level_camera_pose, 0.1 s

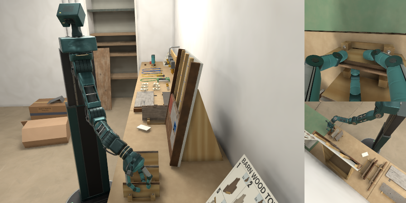R -56 674 802, 34 94 -10, -80 34 50, 29, tips 0 -26 153, 23 13 153, -15 8 156. Base. Camera 1589, -1 34 94, 100 2 0
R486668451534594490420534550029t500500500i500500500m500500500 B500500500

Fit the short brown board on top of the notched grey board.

R486661451534593490420535549015t500507497i494496497m518489491
